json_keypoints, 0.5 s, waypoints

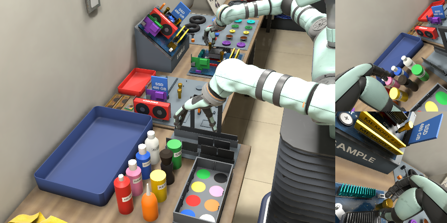R 603 -462 63, -1 0 -100, 79 -61 -1, 22, tips 12 21 105, 20 56 105, 5 57 105. L 424 406 234, -6 0 -100, -100 -1 6, 81, tips 13 10 103, 18 -89 104, 3 -90 105. Base. Camera 216 1151 841, 30 -76 -58, -94 -34 -4
{"right": {"points": [604.6, -461.4, 183.2, 586.5, -448.9, 63.3, 619.9, -474.9, 63.1], "thumb": [11.6, 21.4, 104.9], "index": [19.6, 56.2, 105.2], "middle": [4.6, 56.5, 105.3]}, "left": {"points": [430.7, 406.6, 354.1, 373.5, 406.2, 237.2, 473.9, 406.8, 231.3], "thumb": [12.7, 10.3, 103.3], "index": [17.8, -89.0, 104.3], "middle": [3.4, -89.5, 105.2]}, "base": [0.0, 0.0, 0.000]}

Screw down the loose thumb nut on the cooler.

{"right": {"points": [603.8, -461.7, 183.2, 586.8, -469.2, 63.3, 619.5, -454.6, 63.1], "thumb": [12.4, 27.0, 104.8], "index": [19.6, 53.7, 105.2], "middle": [5.3, 53.1, 105.4]}, "left": {"points": [430.9, 407.3, 353.6, 374.2, 406.4, 236.5, 474.7, 406.9, 231.1]}, "base": [0.1, 0.0, 0.000]}
